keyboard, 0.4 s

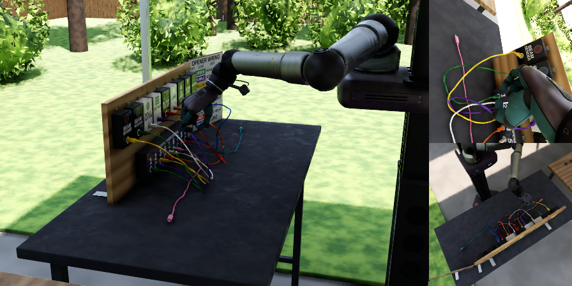R -60 461 1540, -16 96 22, -82 0 -58, 8, tips 17 31 106, 18 64 107, 6 43 74, -10 40 66, -21 39 59. Base. Camera 645, 0 31 95, 100 0 0

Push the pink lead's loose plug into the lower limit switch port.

> a14 f18 s79 k9 e12 l5
